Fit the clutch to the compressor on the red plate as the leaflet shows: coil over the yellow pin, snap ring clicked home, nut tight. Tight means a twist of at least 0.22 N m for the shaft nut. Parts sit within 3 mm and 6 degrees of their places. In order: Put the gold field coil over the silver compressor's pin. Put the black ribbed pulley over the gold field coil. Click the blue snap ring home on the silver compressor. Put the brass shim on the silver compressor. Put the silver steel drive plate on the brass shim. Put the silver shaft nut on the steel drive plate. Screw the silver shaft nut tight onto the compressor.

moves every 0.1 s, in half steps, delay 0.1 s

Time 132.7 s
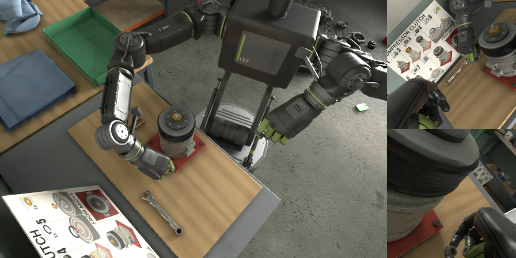C559 R488688320500600500597500476004t517533607i518559609m506544565r490541558l478541553e460640398 L560642330500600500588500547021t516478606i517428608m506456574r490460566l479461559e656613341

R511404526500480500500r499501500e506450500
R513402528500480500500t500504498r499501500e507454501
R514404529500480500500e508460500
R514404532501478499500i501494497m500500499r500501499l500500499e513460498
R514408535501478499500i501495497e513462501
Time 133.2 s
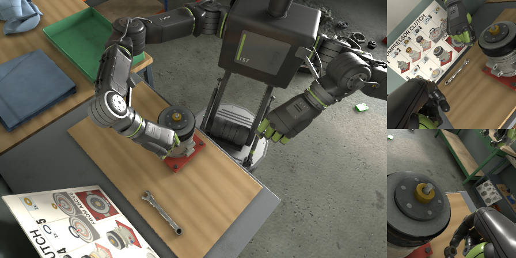C559 R490662328500600500600500494004t517533607i518559608m506544565r490542558l478541552e461628399 L560642330500600500588500547021t516478606i517428608m506456574r490460566l479461559e656612341

R519418547500476500500i501494497e503466511
R524438560500476500500t500505497i501493496r500501499e491474524
R526472567500478500500i501494497
R524502563501484499500i501493496m500501499
R518516546501490499500t500506497
